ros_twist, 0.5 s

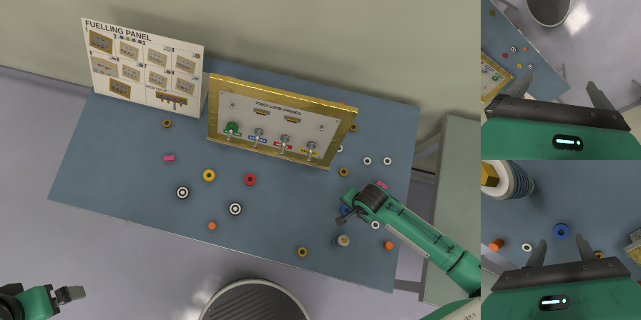R 365 -509 71, 1 -2 -100, 93 36 0, 59. L 441 237 634, 0 0 -100, 0 100 0, 110. Base. Camera 371 -102 1324, 24 -11 -97, -42 -91 0

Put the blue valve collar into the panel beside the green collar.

right_twist: {linear: {x: -0.005, y: -0.002, z: -0.035}, angular: {x: 0.03, y: 0.02, z: -0.02}}
right_gripper: {position: 0.059}
left_twist: {linear: {x: 0.000, y: 0.000, z: 0.000}, angular: {x: 0.00, y: 0.00, z: 0.00}}
left_gripper: {position: 0.110}
cmd_vel: {linear: {x: 0.000, y: 0.000}, angular: {z: 0.000}}
